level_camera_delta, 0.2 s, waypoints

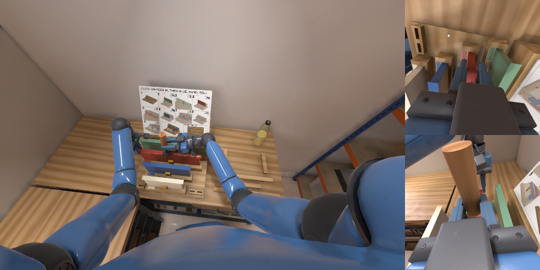R -193 657 413, -98 19 0, 0 -1 100, 30. L -368 749 434, 0 100 1, 11 -1 99, 23. Base. Camera 895, 0 81 59, 100 0 0

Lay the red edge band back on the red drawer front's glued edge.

R518506498499500498470 L500501501500500500498 B500500500
